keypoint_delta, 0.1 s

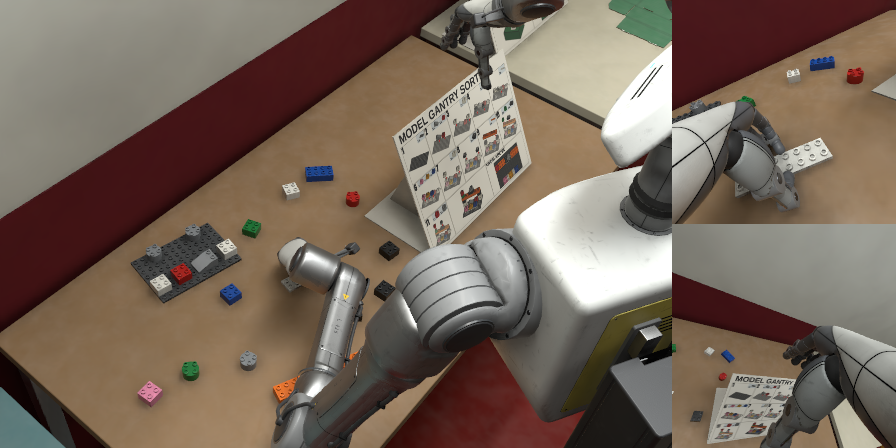R 278 805 1130, 0 100 0, -37 0 93, 104, tips 9 -10 133, 25 112 135, 7 113 135, -11 113 131. L 37 1302 1050, 27 94 20, 59 0 -81, 14, tips 16 -30 122, 18 -72 123, 7 -47 74, -11 -44 65. Base. Camera 1306, 5 74 67, 100 -7 0

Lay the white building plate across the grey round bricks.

R500500500 L500497500492500511508500490t500496499i500503499m500500497r500500499 B500500500
